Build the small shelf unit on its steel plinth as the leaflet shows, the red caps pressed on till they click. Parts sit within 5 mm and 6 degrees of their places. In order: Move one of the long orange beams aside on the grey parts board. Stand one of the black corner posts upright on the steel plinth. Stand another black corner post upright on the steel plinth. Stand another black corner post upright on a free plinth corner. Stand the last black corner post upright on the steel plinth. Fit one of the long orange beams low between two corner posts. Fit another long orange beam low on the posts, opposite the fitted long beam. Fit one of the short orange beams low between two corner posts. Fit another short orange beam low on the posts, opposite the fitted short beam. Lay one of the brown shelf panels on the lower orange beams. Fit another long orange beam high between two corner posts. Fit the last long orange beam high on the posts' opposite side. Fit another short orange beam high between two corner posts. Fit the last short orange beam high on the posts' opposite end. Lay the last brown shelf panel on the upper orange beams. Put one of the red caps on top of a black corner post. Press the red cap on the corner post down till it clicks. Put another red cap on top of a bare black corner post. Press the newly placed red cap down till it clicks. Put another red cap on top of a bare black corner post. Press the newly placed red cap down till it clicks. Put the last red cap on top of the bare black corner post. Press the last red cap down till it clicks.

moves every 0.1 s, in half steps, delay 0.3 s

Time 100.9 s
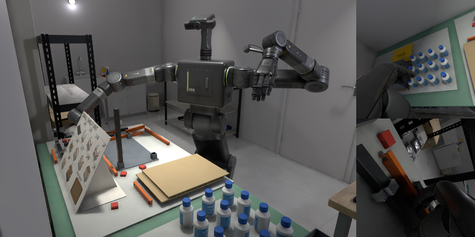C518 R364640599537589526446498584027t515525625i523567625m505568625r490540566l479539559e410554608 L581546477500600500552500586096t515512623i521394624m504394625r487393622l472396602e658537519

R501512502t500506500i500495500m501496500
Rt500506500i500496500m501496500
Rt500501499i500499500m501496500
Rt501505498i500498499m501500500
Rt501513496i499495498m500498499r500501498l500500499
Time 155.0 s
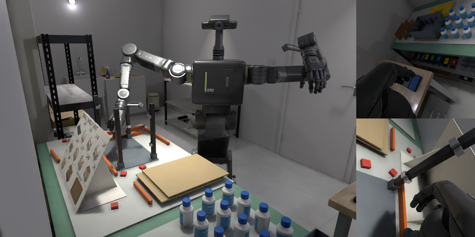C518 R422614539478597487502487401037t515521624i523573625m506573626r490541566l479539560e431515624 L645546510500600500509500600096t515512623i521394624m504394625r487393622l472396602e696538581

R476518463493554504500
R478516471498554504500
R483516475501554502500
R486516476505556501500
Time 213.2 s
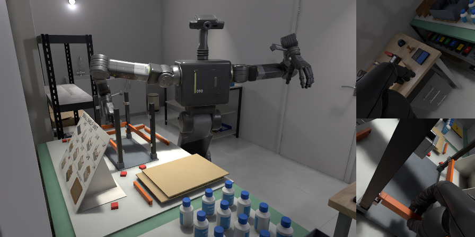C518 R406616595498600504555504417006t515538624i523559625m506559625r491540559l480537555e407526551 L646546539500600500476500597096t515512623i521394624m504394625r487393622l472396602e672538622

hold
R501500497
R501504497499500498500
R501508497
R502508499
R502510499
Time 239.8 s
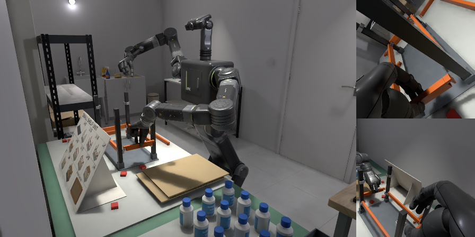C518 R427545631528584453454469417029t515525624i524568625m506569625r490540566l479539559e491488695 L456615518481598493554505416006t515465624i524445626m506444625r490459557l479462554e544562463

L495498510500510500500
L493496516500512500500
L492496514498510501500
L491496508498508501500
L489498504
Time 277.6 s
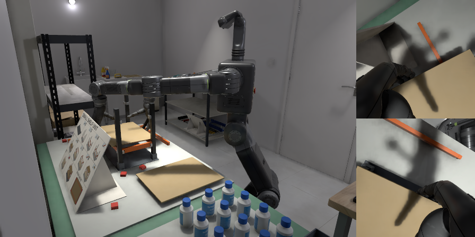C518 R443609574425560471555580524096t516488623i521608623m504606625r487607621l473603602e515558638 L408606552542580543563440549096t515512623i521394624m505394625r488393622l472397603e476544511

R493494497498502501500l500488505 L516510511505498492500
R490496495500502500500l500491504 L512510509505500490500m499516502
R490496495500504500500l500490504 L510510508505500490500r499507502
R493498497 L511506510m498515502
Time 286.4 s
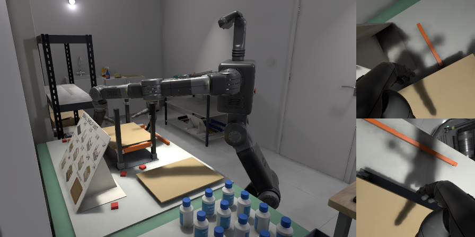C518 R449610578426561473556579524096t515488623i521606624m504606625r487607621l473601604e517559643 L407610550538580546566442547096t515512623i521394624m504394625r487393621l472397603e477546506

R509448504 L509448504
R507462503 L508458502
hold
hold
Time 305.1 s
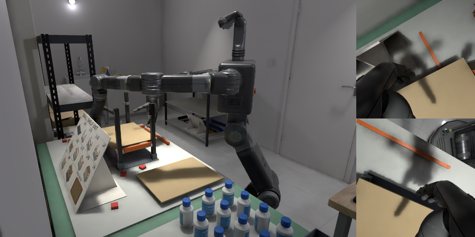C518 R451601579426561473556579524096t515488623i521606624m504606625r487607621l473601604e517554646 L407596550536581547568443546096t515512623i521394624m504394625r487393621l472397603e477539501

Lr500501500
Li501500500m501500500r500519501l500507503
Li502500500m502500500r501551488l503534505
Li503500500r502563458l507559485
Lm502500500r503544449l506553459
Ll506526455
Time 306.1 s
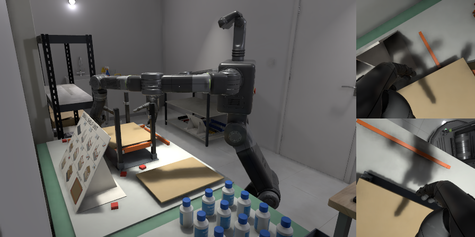C518 R451601579426561472556579524096t515488623i521606624m504606625r487607621l473601604e517554646 L407596551536581547568443546096t515512623i524394624m506394625r490461572l479462567e477539502

hold
hold
hold
hold
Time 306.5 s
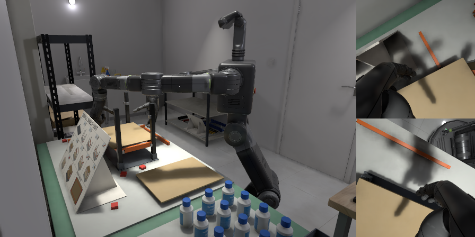C518 R451601579426561472556579524096t515488623i521606624m504606625r487607621l473601604e517554646 L407596551536581547568443546096t515512623i524394624m507394625r490460566l479461560e477539502

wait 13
R503488501 L530472491499498503500e506492456
R506476506498500501500 L557450482
R526458524489504497500 L577440472498498504500
R548448548480508494500 L584450473
R564448571474514488500 L588462475499500498500
R570452582471518483500 L585472482501502495500
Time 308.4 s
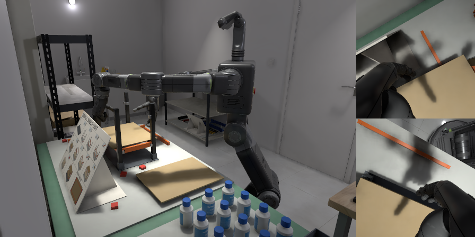C518 R451600580426561472556579523096t515488623i521606624m504606625r487607621l473601604e517554646 L411592549535581547568444547096t515512623i524394624m507394625r490460566l479461560e479537493

R571454583470522481500 L556484488
R570456582470524481500
R571454583470526478500
R571452583469526476500
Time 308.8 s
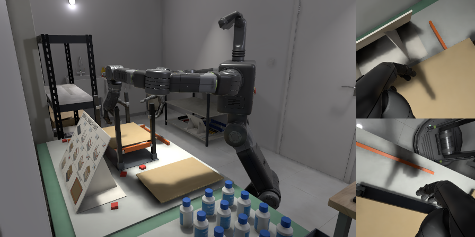C518 R462590591428561469563577505096t515488623i521606624m504606625r487607621l473601604e526553663 L428584544534582546568444548096t515512623i524394624m507394625r490460566l479461560e485533477

R571452583469526476500 L504498502
R573454582471528475500
R572452585472528477500
R571452583472528477500
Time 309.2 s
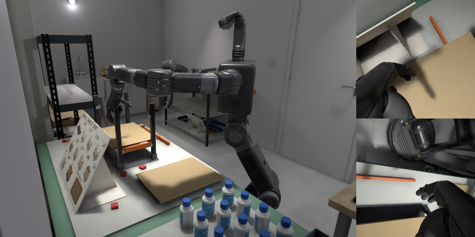C518 R476580608431565468572566478096t515488623i521606624m504606625r487607621l473601604e540554679 L431584543536581547567443547096t515512623i524394624m507394625r490460566l479461560e486533475

R569452584471528475500
R568452583471530475500
R568452583474530476500e597476533
R570452582474530476500
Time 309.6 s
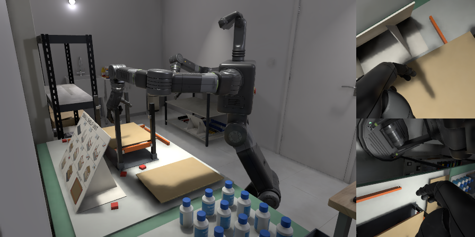C518 R491571624435569467574547452096t515488623i521606624m504606625r487607621l473601604e558553691 L431584543536581547567443547096t515512623i524394624m507394625r490460566l479461560e486533475

R570452582475530478500
R570454582475530478500
R570456582478528478500
R570456582478530478500
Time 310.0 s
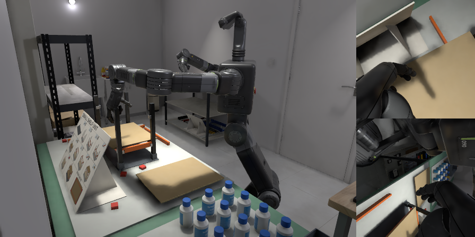C518 R504562641440573467568524431096t515488623i521606624m504606625r487607621l473601604e578549698 L431584543536581547567443547096t515512623i524394624m507394625r490460566l479461560e486533475

R571458579481530481500
R574460579484530481500
R577464577490530487500
R574468572498530492500
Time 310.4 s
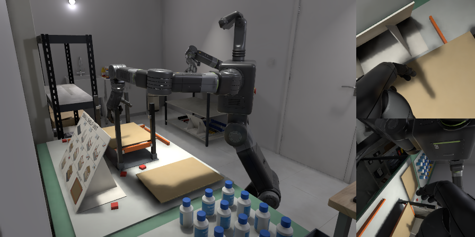C518 R519553658445576466554501416096t515488623i521606624m504606625r487607621l473601604e598544700 L431584543536581546567443547096t515512623i524394624m507394625r490460566l479461560e486533475

R547480544500520496500
R519492516501508497500
hold
hold
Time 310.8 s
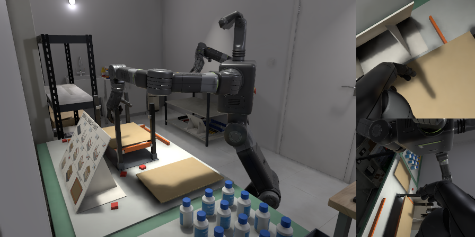C518 R534546675445579472534490406096t515488623i521606624m504606625r487607621l473601604e617537697 L431584543536581546567443547096t515512623i524394624m507394625r490460566l479461560e486533475

R498498497
hold
hold
R501498495 L501498495
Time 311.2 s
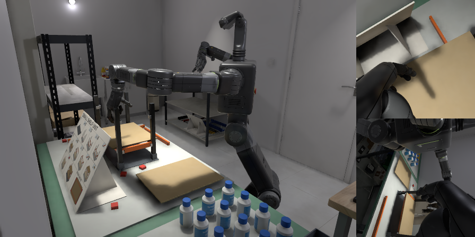C518 R536545677445579474531490405096t515488623i521606624m504606625r487607621l473601604e619536696 L431584543536581546567443547096t515512623i524394624m507394625r490460566l479461560e486533475

R500498493
L500498496
hold
hold
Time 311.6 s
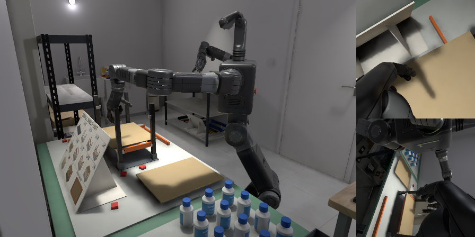C518 R536545677445579474531490405096t515488623i521606624m504606625r487607621l473601604e619536696 L431584543536581546568443547096t515512623i524394624m507394625r490460566l479461560e486533475

hold
B500498500
B503491500
B507478499
B511464498
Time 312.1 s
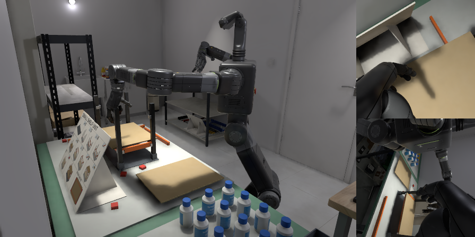C518 R536545676445579474531490405096t515488623i521606624m504606625r487607621l473601604e619536696 L431584543536581546567443547096t515512623i524394624m507394625r490460566l479461560e486533475

B514453498
B516447498
B517445498
B515450498
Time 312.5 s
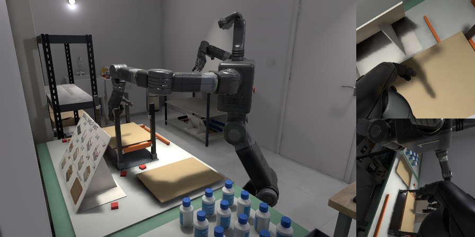C518 R536545685445579475530491405096t515488623i521606624m504606625r487607621l473601604e620536704 L431584552536581547568443546096t515512623i524394624m507394625r490460566l479461560e486533483

B513458498
B509470499
B505484499
hold
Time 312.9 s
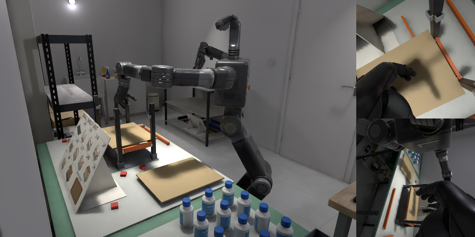C518 R538546712445579474530489405096t515488623i521606624m504606625r487607621l473601604e621536726 L432584579536581546568443547096t515512623i524394624m507394625r490460566l479461560e486533506

hold
hold
hold
hold
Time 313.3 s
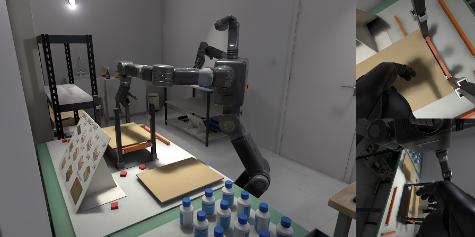C518 R538545716445579474530490405096t515488623i521606624m504606625r487607621l473601604e622536735 L432584584536581546568443546096t515512623i524394624m507394625r490460566l479461560e486533515

hold
hold
hold
hold
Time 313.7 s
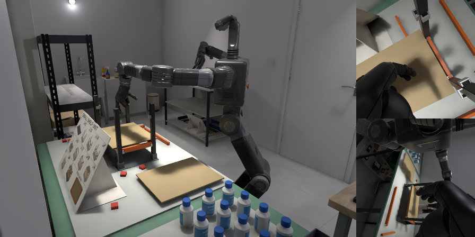C518 R538545716445579474530490405096t515488623i521606624m504606625r487607621l473601604e622536735 L432584584536581546568443546096t515512623i524394624m507394625r490460566l479461560e486533515

hold
hold
hold
hold
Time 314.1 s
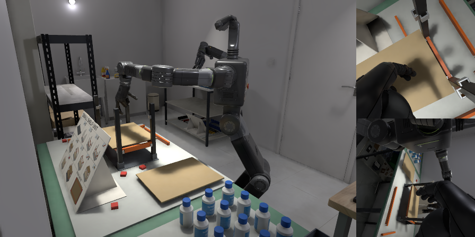C518 R538545716445579474530490405096t515488623i521606624m504606625r487607621l473601604e622536735 L432584584536581546568443546096t515512623i524394624m507394625r490460566l479461560e486533515

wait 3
L525512522483504499500t500491502i500509502m500504501
L549528547466506497500t500486502i500514502m500510501
L572542562456508496500t500484501i500516501m500512500
L578550556455504499500t500488500i500512500m500511500
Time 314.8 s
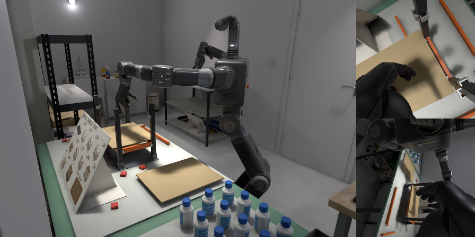C518 R538545716445579474530490405096t515488623i521606624m504606625r487607621l473601604e622536735 L432584584536581546568443547096t515512623i524394624m507394625r490460566l479461560e486533515

L581556549455504503500t500490500i500511500m500511500
L577562547459504506500t500489500i500512500m500512500
L570568547465506507500t500487500i500512500m500512500
L564574548468506510500i500505500m500512500
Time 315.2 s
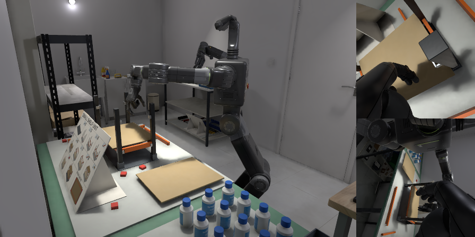C518 R538545716445579474530490405096t515488623i521606624m504606625r487607621l473601604e622536735 L446593594539590518569458559069t515494625i524413625m507407625r490460566l479461560e481532527

L556578550472508512500t500498500i500504500m500505500
L550584552473512514500t500498500m500505500
L541586548476516519500t500494499i499505499m500503499r500500499l500500499
L533580539481520523500t500499500i500501500m500503500r499500500l500501500
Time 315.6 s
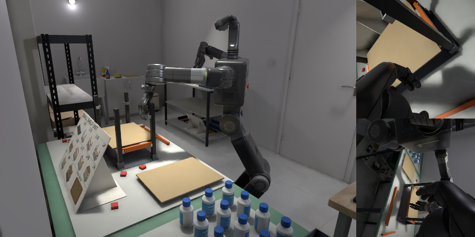C518 R538545716445579474530490405096t515488623i521606624m504606625r487607621l473601604e622536735 L458606602534594496573476564045t515482625i524424626m507421626r490460566l479461560e477535545

L521552523489516516500l500501500
L509518507t500502500l500500501
L501500497501500502500i500499500
hold
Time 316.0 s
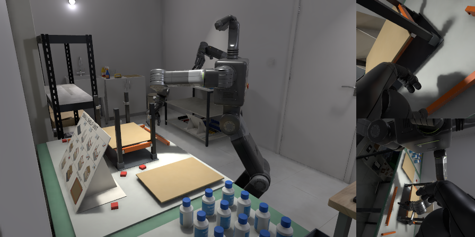C518 R538545716445579474530490405096t515488623i521606624m504606625r487607621l473601604e622536735 L467625612519595475582499557037t515479624i524428625m506426625r490460566l479461559e478544565

Lr501500500
hold
hold
hold
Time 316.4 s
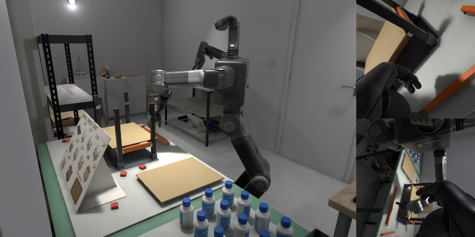C518 R538545716445579474530490405096t515488623i521606624m504606625r487607621l473601604e622536735 L467626612517595474583500556039t515480624i524426625m506426626r489460566l478461560e478546568

L499532498t500498500i500502500m500503500
L497566499t500495500i500505500m500506500
L499572498i500505500
L499548498500500500500t500496500i500505500m500506500
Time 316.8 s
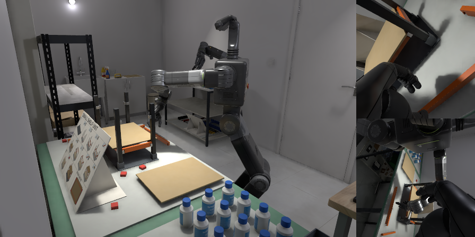C518 R538545716445579474530490405096t515488623i521606624m504606625r487607621l473601604e622536735 L467626613517595475583500556039t515480624i524426625m506426626r490460566l478461560e478546568

L500528500t500496500i500505500m500506500
L502518499i500505500m500506500
L501506497t500496500i500505500m500506500
Lt500496500i500505500m500506500
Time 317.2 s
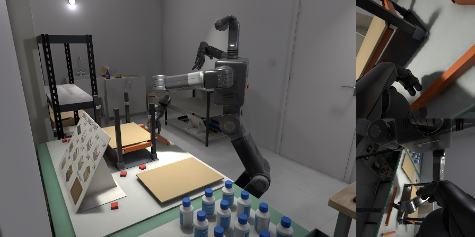C518 R538545716445579474530490405096t515488623i521606624m504606625r487607621l473601604e622536735 L467639613518595474583500556027t515475624i524432625m506434626r490460566l478461560e480553570

Lt500496500i500505500m500506500
Lt500496500i500506500m500506500
Lt500496500i500506500m500500499
Lt500496500i500506500
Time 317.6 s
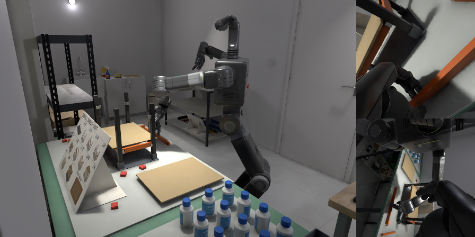C518 R538545716445579474530490405096t515488623i521606624m504606625r487607621l473601604e622536735 L467640613518595474583500556016t515470624i524439626m506441626r490460566l478461560e480555571

Lt499500500i500506500
L501500497t500496499i499503499m500504500l500500499
L501500497t501488496i498506497m499508498r500500498l500500498
Lt502479493i497508496m499510496r500500497l501500497
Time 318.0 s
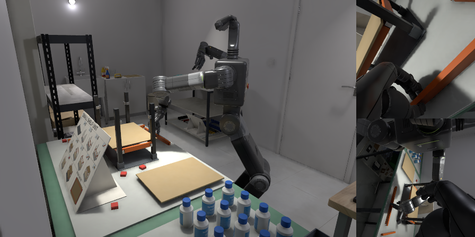C518 R538545716445579474530490405096t515488623i521606624m504606625r487607621l473601604e622536735 L467640613518595474583500556009t515467625i524444626m506442625r490460566l478461560e480555571

Lt502479493i498509496m499508496
Li498510496m500509496r500500497l501499497
Lr500500497
Ll502502499
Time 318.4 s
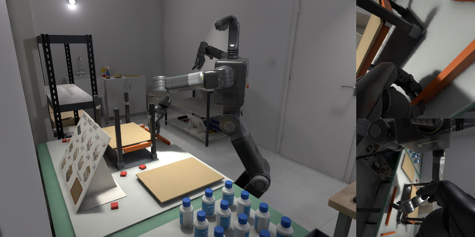C518 R538545716445579474530490405096t515488623i521606624m504606625r487607621l473601604e622536735 L467640613518595474583500556006t515466624i523445626m506445625r491460564l479461558e480555571

Lt502480493
hold
Lm498509495l501501501
Ll501501502
hold
